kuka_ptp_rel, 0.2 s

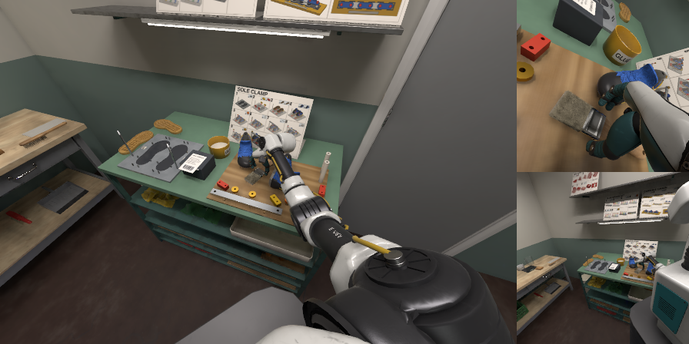R joints 38 20 63 34 -68 -30, 611 -370 45, 1 0 -100, 95 32 1, 61, tips 15 9 124, 24 85 125, 6 85 125, -10 40 66, -22 39 60. Torso joints 415. Base. Head -30 45. Camera 66 -45 670, 61 -35 -71, -50 -87 0

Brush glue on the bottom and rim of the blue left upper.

PTP_REL {A1 -0.09, A2 -0.27, A3 -1.73, A4 0.35, A5 1.53, A6 -0.46}
GRIP(61.3)
